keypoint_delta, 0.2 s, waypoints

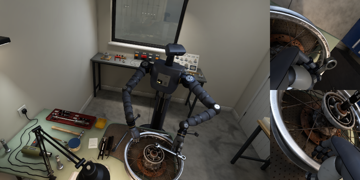R 107 1060 864, -12 98 13, 70 18 -70, 39, tips 15 19 124, 21 73 125, 4 74 125, -12 75 122, -27 75 109. L 400 929 642, -45 9 -89, -11 -99 -5, 0, tips 15 -38 124, 21 -52 126, 4 -52 125, -13 -52 121, -27 -50 109. Base. Camera 1157, 6 54 84, 99 -11 0

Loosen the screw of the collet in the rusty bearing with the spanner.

R500499500511504489487498513t500509500i500488500m500488500r500488500l500488500 L499500501499499501499499501t503457474i497530482m501513492r501504498l501501499 B500500500
